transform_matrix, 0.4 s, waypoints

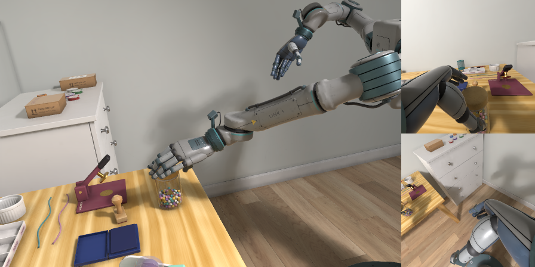R 421 -88 282, 9 71 -70, 77 -50 -40, 93, tips 15 -10 122, 21 103 119, 4 105 123, -13 105 119, -28 101 98. L 747 382 114, 64 -13 -76, -58 -72 -37, 93, tips 15 10 122, 22 -104 119, 4 -105 123, -13 -105 119, -28 -100 99. Camera 458 1170 493, 22 -92 -33, -97 -20 -11
right matrix: 0.634 0.768 0.093 0.421 0.499 -0.498 0.709 -0.088 0.591 -0.403 -0.699 0.282; gripper: 0.093; thumb: 0.015 -0.010 0.122; index: 0.021 0.103 0.119; middle: 0.004 0.105 0.123; ring: -0.013 0.105 0.119; little: -0.028 0.101 0.098
left matrix: 0.502 -0.584 0.638 0.747 -0.677 -0.725 -0.130 0.382 0.538 -0.367 -0.759 0.114; gripper: 0.093; thumb: 0.015 0.010 0.122; index: 0.022 -0.104 0.119; middle: 0.004 -0.105 0.123; ring: -0.013 -0.105 0.119; little: -0.028 -0.100 0.099

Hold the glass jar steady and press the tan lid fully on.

left matrix: 0.442 -0.340 0.830 0.749 -0.343 -0.919 -0.194 0.384 0.829 -0.199 -0.523 0.092; ring: -0.012 -0.106 0.119
